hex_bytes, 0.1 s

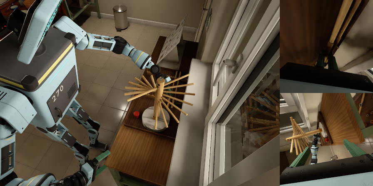R -171 857 267, 63 37 68, -25 93 -28, 110. L 208 962 746, 50 57 -65, 61 -77 -19, 11. Base. Camera 1815, -1 78 62, 100 1 0

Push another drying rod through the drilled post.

8008008008008008000007E182B7BF8157F67F0FF0800800800
